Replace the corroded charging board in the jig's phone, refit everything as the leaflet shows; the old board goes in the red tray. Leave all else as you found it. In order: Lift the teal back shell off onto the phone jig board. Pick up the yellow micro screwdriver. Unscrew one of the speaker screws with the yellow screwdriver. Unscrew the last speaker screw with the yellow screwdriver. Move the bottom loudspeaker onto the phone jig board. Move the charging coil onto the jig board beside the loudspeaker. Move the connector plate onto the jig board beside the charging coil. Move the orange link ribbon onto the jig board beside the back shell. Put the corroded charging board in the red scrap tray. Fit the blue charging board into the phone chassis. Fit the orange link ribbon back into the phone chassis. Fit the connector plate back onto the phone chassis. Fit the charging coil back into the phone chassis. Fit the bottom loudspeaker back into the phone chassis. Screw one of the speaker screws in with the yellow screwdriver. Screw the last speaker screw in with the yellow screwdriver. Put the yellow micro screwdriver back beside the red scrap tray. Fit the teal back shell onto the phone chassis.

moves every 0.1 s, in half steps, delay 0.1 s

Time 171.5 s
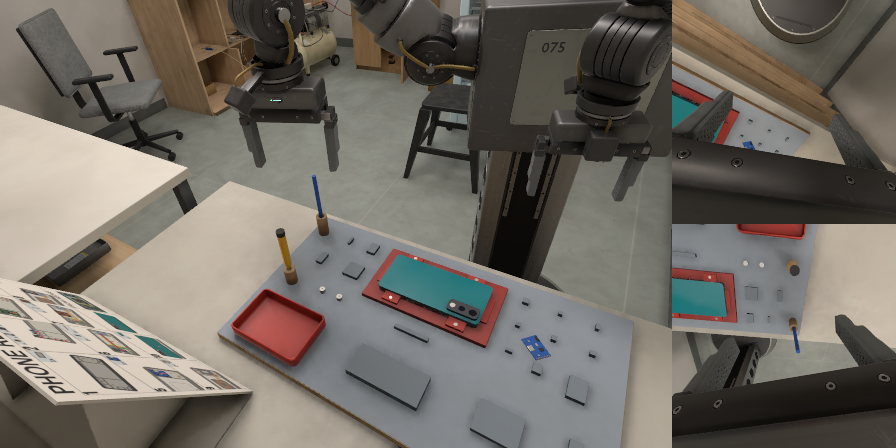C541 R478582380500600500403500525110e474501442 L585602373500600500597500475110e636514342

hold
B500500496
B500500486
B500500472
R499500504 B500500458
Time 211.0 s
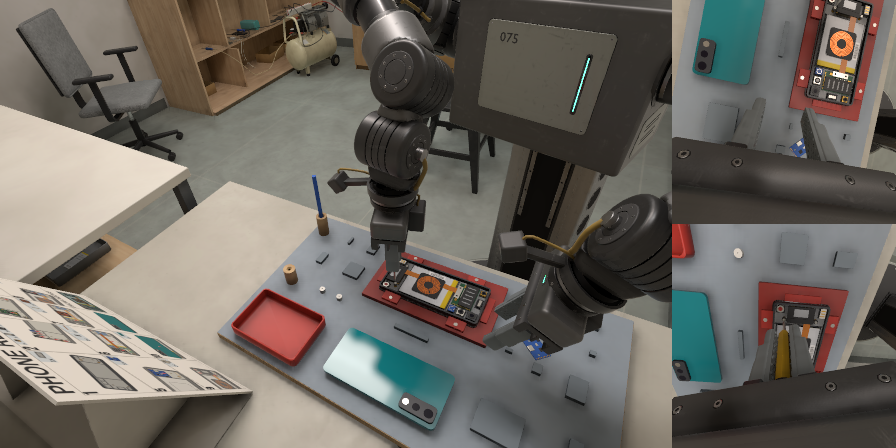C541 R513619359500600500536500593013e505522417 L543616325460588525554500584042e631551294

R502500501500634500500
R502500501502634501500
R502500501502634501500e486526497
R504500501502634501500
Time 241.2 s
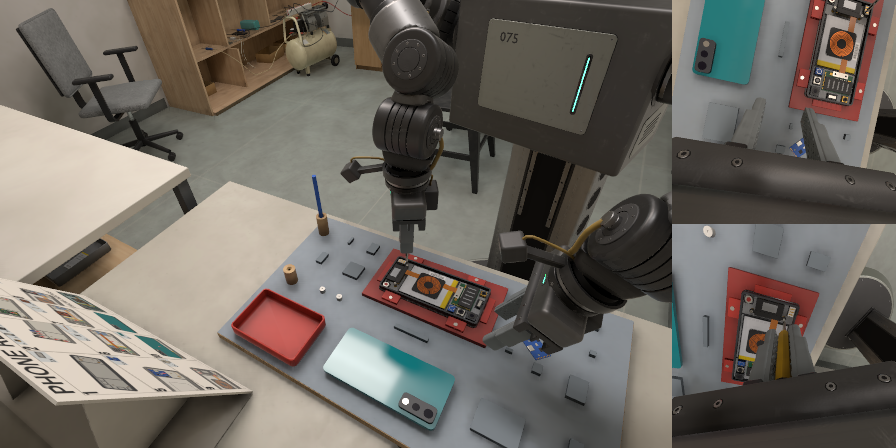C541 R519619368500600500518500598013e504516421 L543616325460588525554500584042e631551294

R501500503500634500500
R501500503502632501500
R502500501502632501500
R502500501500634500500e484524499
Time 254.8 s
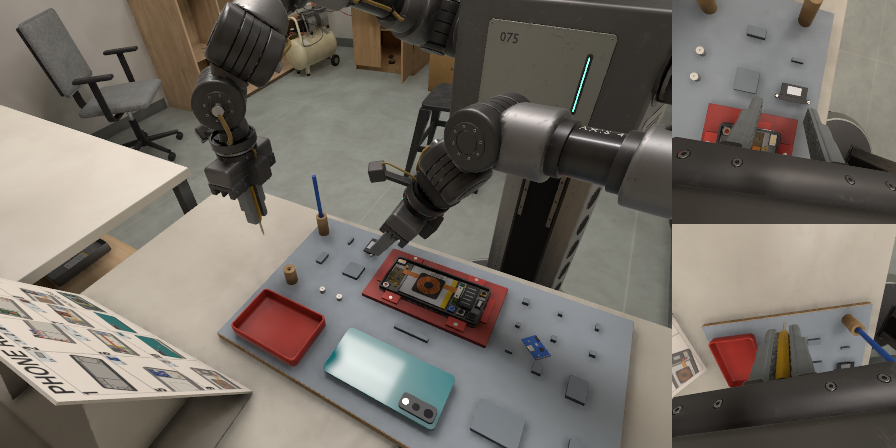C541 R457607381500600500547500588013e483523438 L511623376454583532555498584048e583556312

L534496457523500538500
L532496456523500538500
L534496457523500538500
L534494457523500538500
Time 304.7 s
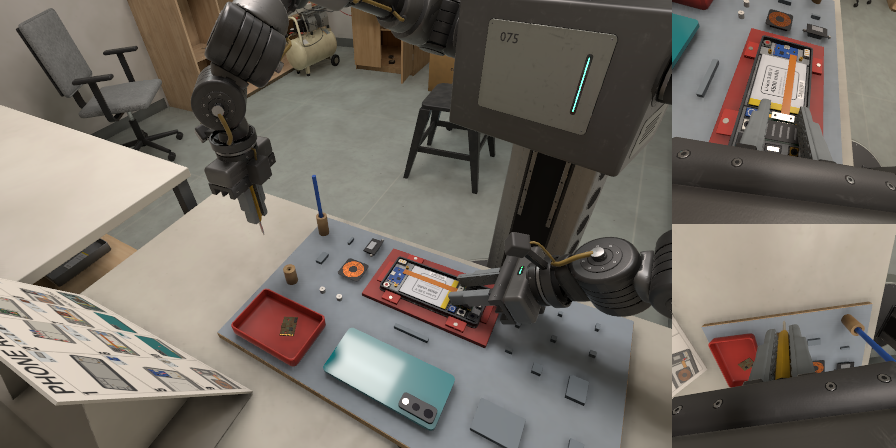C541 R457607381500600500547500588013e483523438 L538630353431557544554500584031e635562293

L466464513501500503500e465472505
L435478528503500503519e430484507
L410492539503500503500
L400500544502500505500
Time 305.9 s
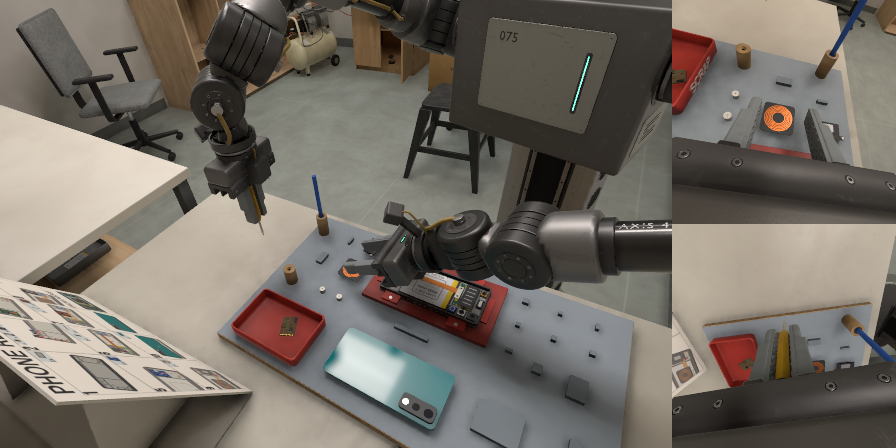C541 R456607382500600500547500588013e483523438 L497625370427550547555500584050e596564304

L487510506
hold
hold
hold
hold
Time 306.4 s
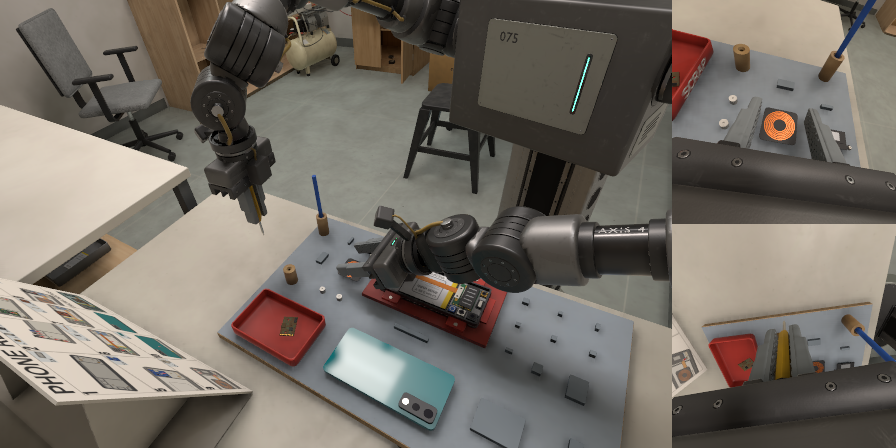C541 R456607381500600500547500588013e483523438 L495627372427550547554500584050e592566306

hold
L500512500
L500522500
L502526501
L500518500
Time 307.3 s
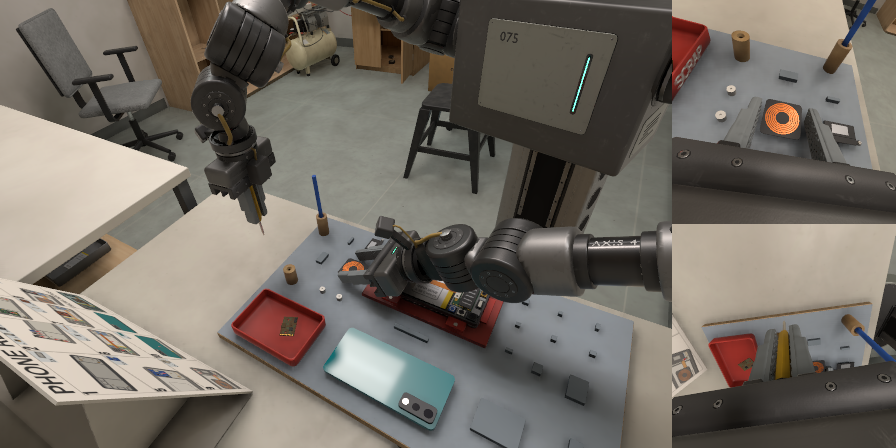C541 R456607381500600500547500588013e483523438 L495632372427550547554500584050e592570306

hold
L500500500500500500500
hold
L502498501
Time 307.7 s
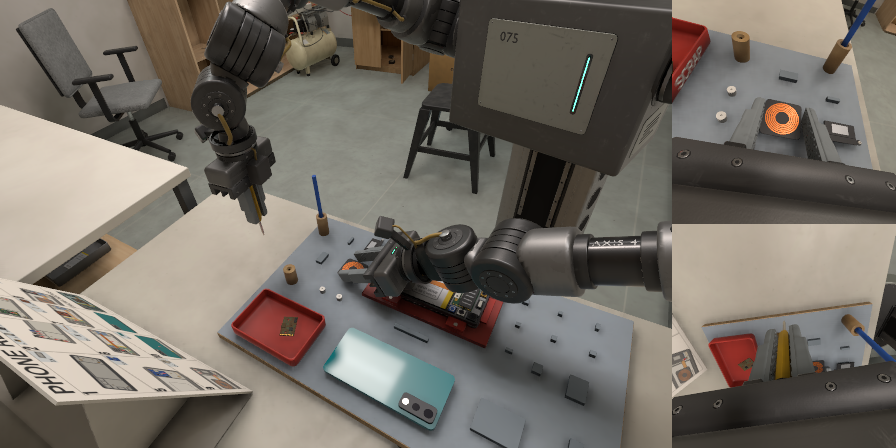C541 R456607381500600500547500588013e483523438 L495632371427550547554500584043e592569306

L500488500
L503476499
L520464490
L545464482
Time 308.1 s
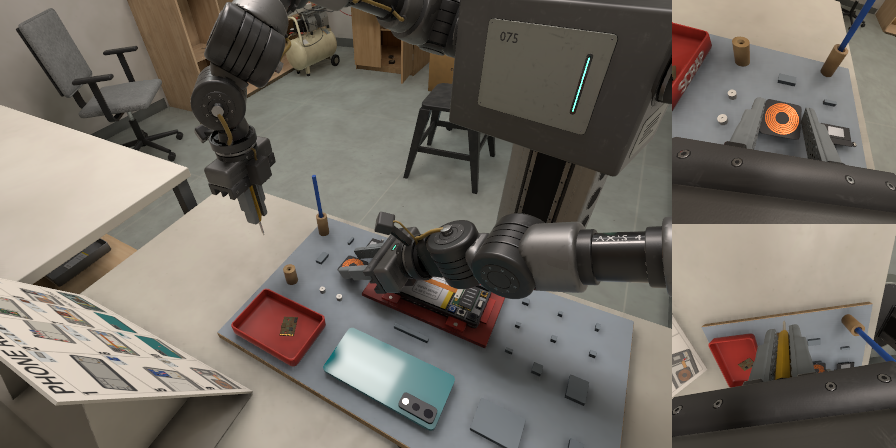C541 R456607381500600500547500588013e483523438 L495629371427550547554500584043e592568305

L570472469
L588486461e582482465
L595494457e595488463
L592498460e593496471
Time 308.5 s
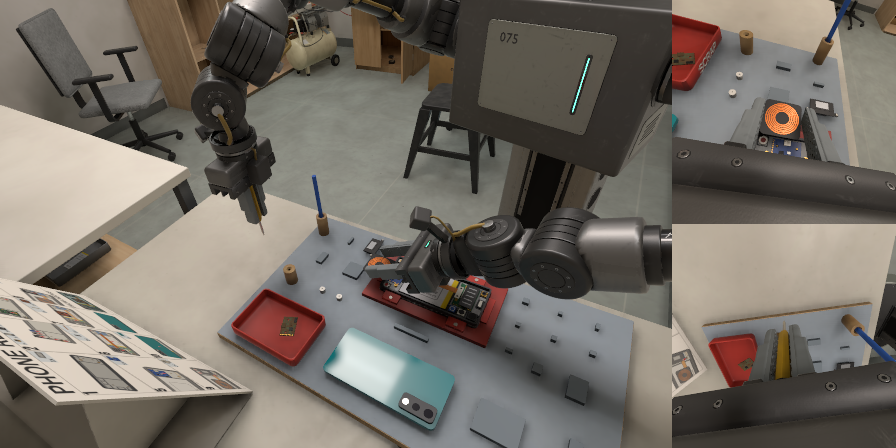C541 R457607381500600500547500588013e483523438 L509624365427550547554500584043e604564300

L577502467e583498476
L564510474e567502483
L545512482
L534518487
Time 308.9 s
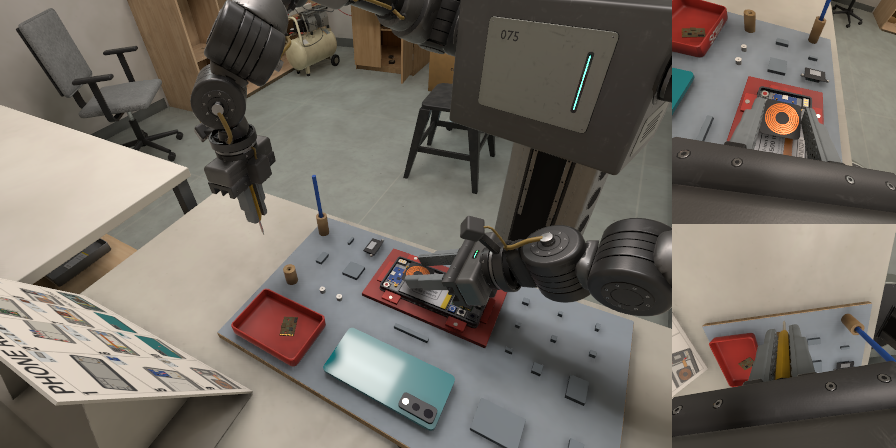C541 R457607381500600500547500588013e483523438 L523625359427550547554500584043e620563295

L518512491
L508504496
hold
hold
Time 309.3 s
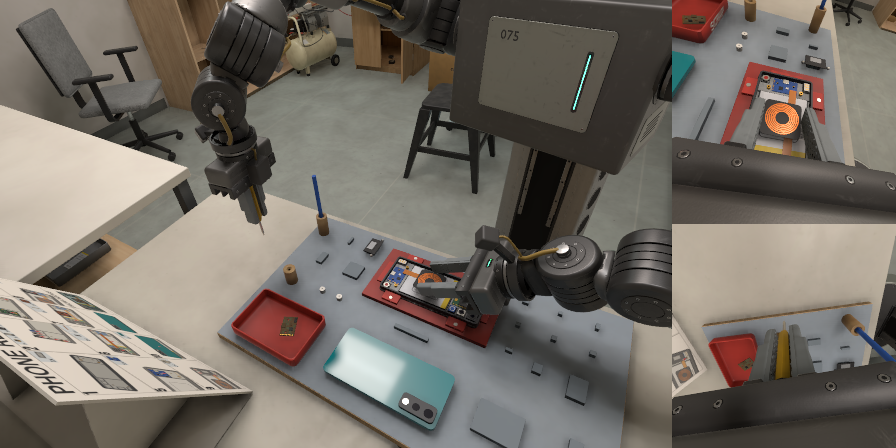C541 R457607381500600500547500588013e483523438 L527627357427550547554500584043e625564294

hold
L500504500
L500508500
L500512500500498500500
L500510500
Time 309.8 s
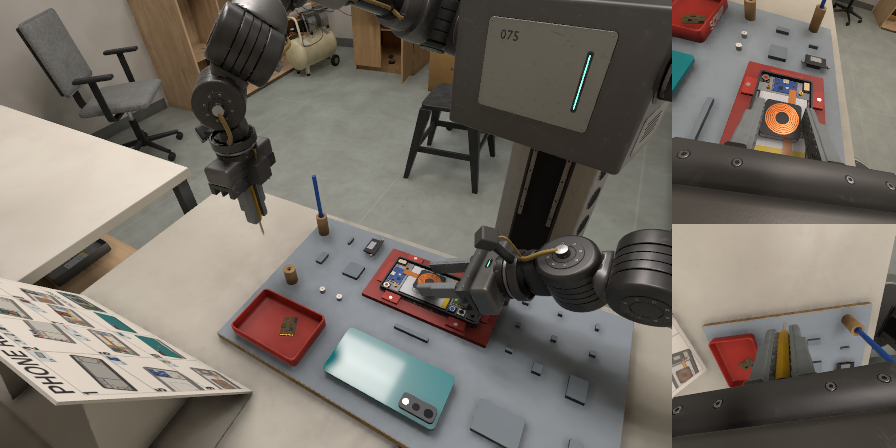C541 R457607381500600500547500588013e483523438 L527628357427550547554500584043e625565294

hold
L501502503500500500510
L499500502500500500506
hold
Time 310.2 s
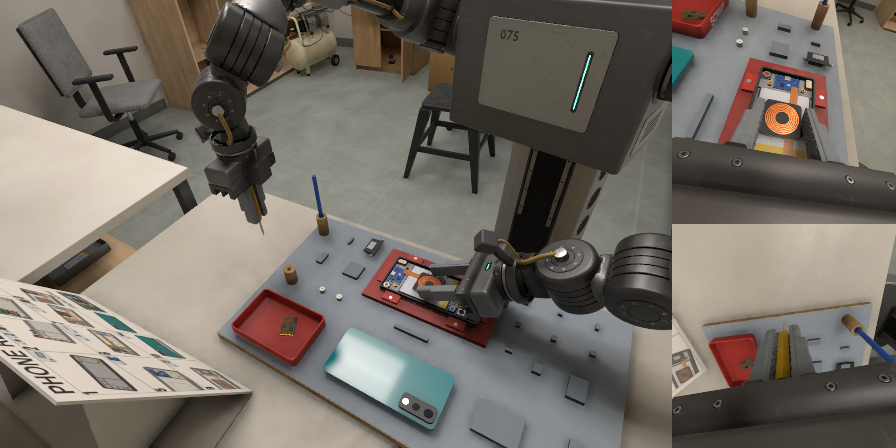C541 R457607381500600500547500588013e483523438 L527629357427550546554500584047e625566294

L500500500
hold
hold
L500498500
L500490500
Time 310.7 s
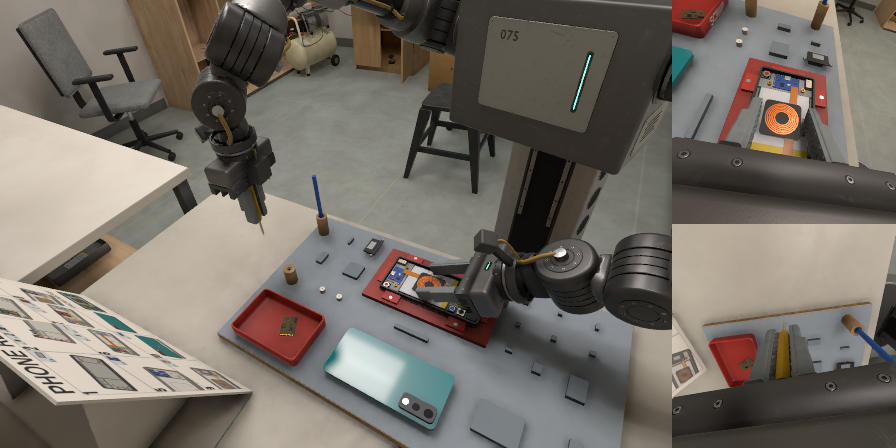C541 R457607381500600500547500588013e483523438 L527629357427550546554500584049e625566294

L500482500
L500484500
hold
hold
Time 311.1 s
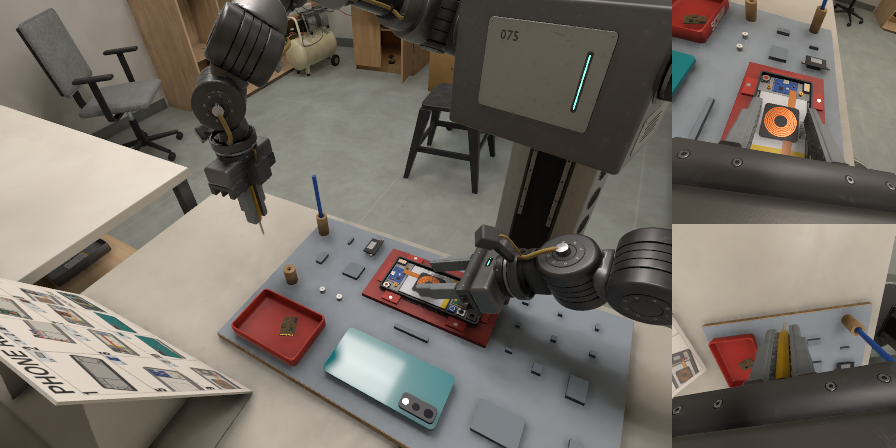C541 R457607381500600500547500588013e483523438 L527627357427550546554500584049e625565294

hold
L500500500500500500471
hold
hold
hold
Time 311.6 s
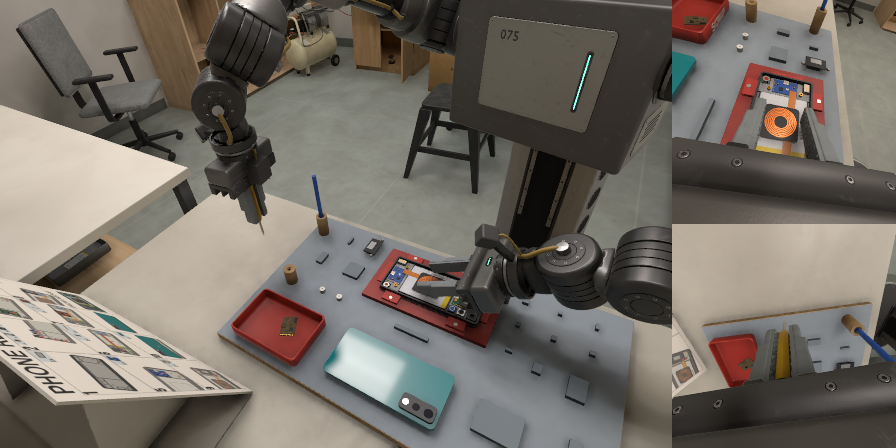C541 R457607381500600500547500588013e483523438 L527627357427550546554500584033e625564294

hold
hold
L502502501
L503508499
L503514499
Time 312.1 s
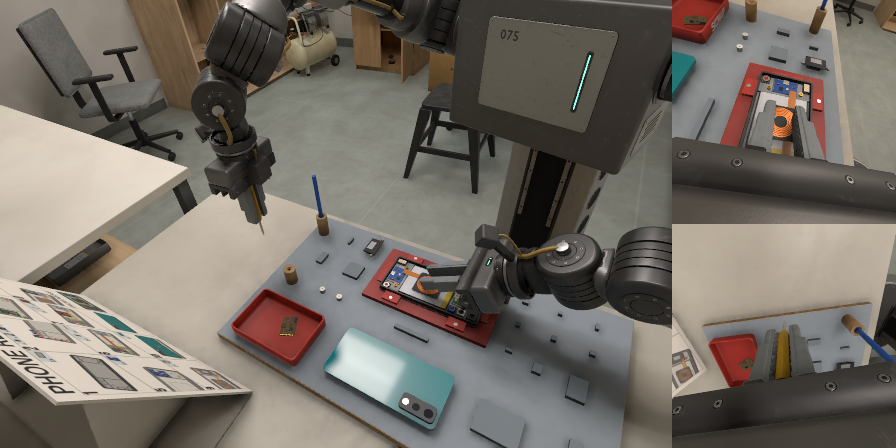C541 R456607381500600500547500588013e483523438 L527627357427550546554500584020e625564294

L503514499
L502512501
L502512501
L502514501
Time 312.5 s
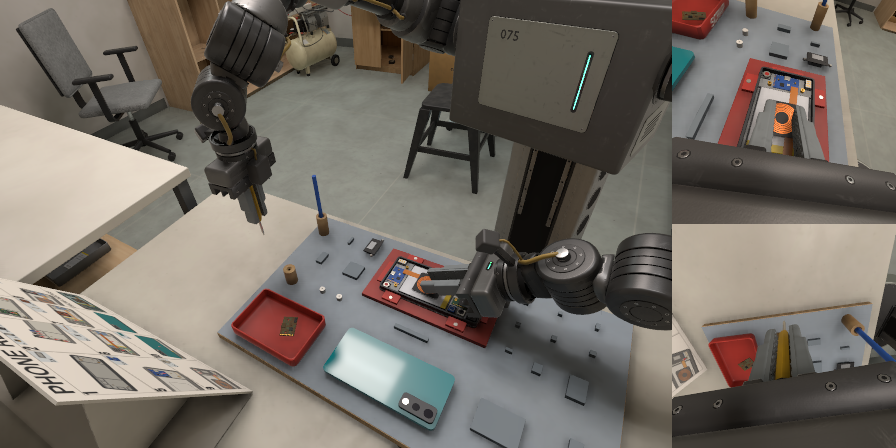C541 R457607382500600500547500588013e483523438 L527629357427550547554500584020e625566294

hold
hold
hold
L500492500
L496476505
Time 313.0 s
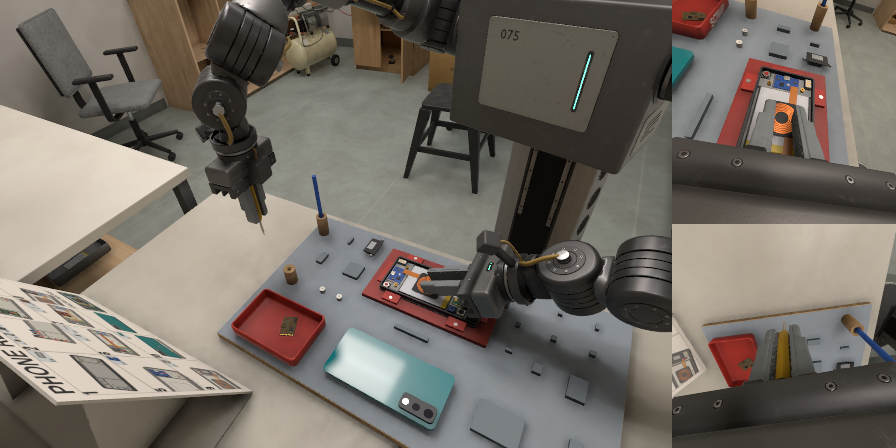C541 R457607382500600500547500588013e483523438 L527629357426549547554500584020e626567294

L482468521493500489500
L469478540486500478531e414426521
L458488555481500470500
L452498559480500467500
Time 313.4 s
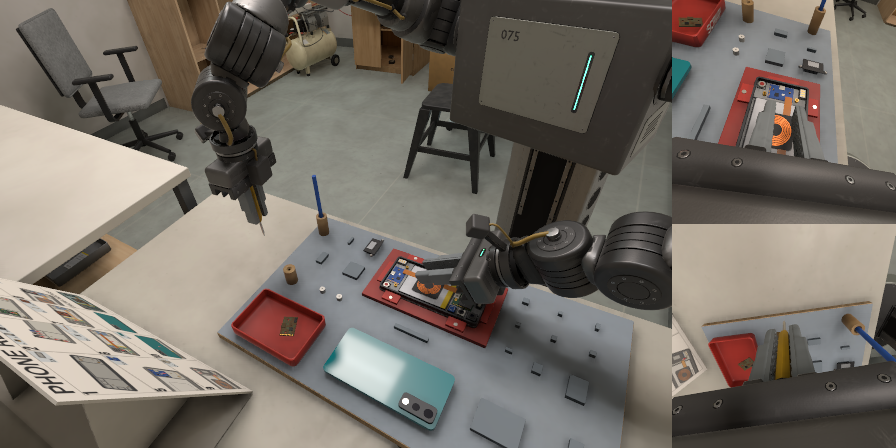C541 R457607381500600500547500588013e483523438 L524625361430555545554500584020e619560295

L452502559480500467500
L452502559478500467500
L454500560478500467500
L456500561479500469500e385430606
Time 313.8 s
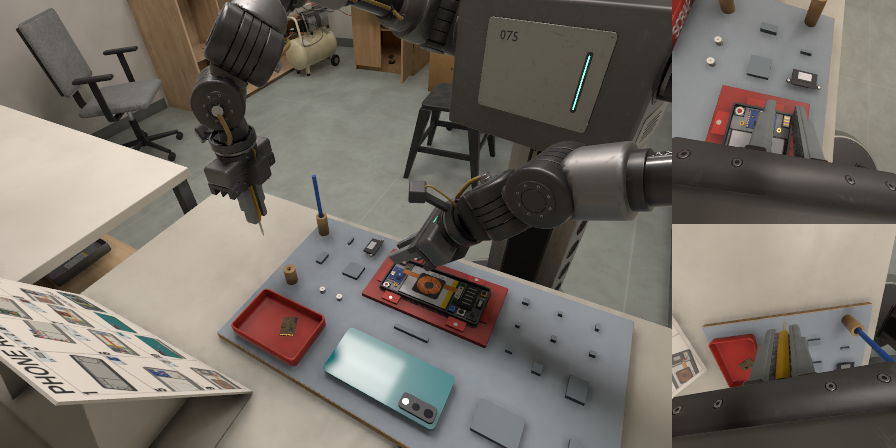C541 R456607381500600500547500588013e483523438 L515625372444575536554500584025e594544307

L461504552484500473500
L468508544488500481500
L476512532493500489500
L484514522
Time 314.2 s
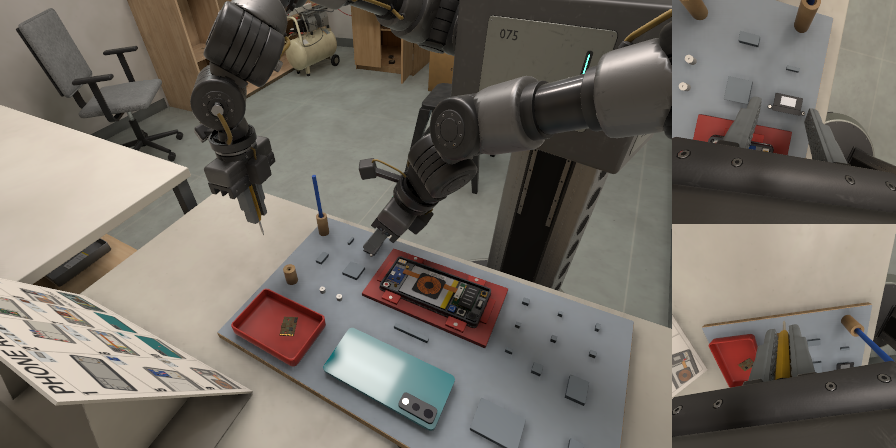C541 R456607382500600500547500588013e483523438 L507626382459587527554500584051e575534325

L490510511498500499500
L496504505
hold
hold
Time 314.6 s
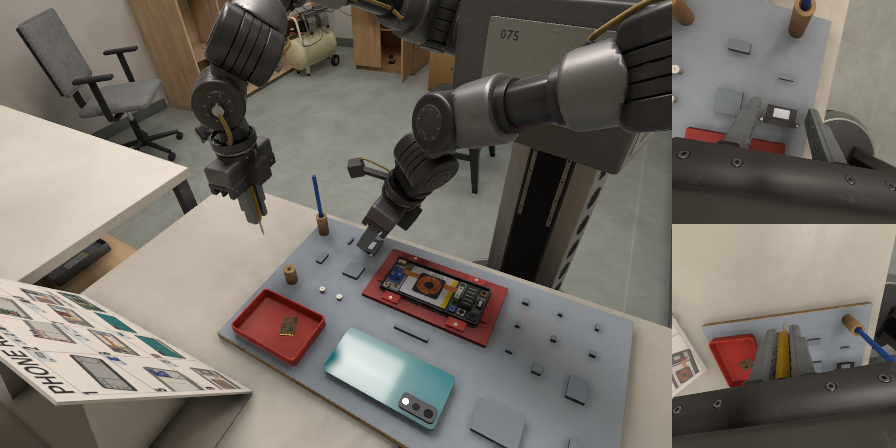C541 R456607381500600500547500588013e483523438 L505628386461588525554500584051e571535330

hold
hold
L500512500500500500491
L500522500
L502526501
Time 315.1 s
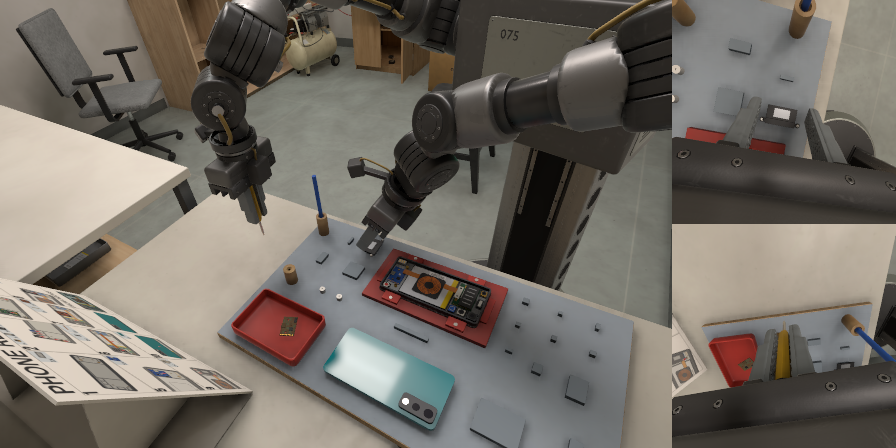C541 R456607381500600500547500588013e483523438 L505628385460588525554500584051e571536329

L500518500
L500510500
L500504500
hold
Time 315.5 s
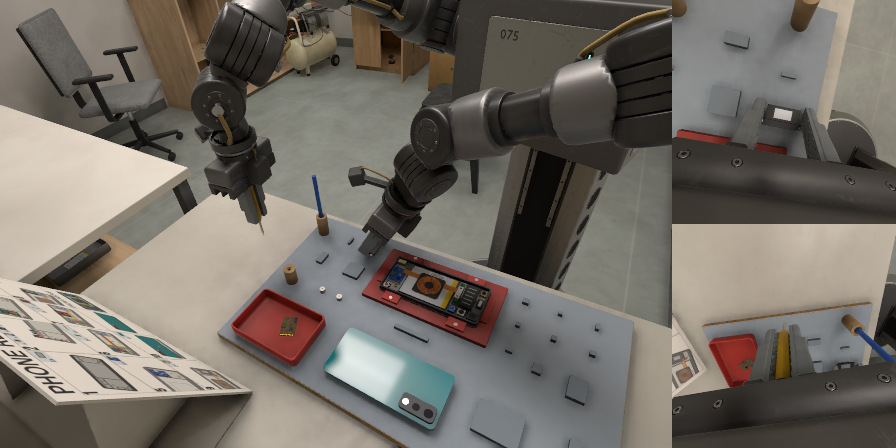C541 R456607381500600500547500588013e483523438 L505632385460588525554500584042e570539329

L502500501500500500488
hold
hold
hold
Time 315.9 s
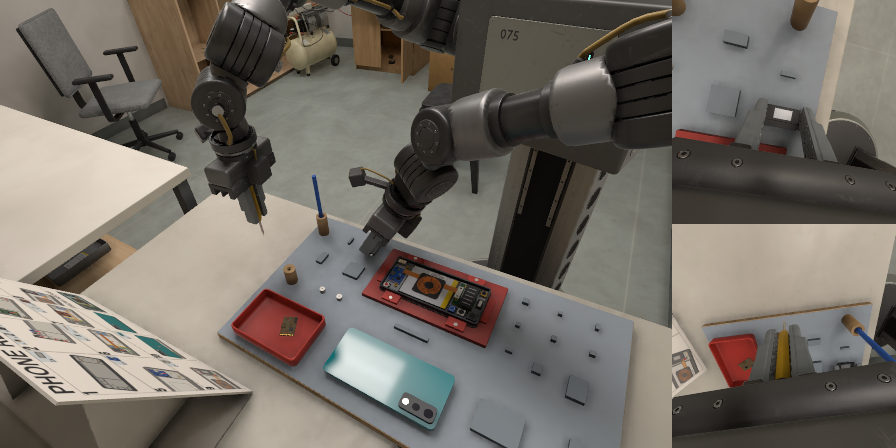C541 R456607381500600500547500588013e483523438 L505632385460588525554500584037e570539329

L500498500
L500488500
L501476496500500500490
L509466480
L518464460
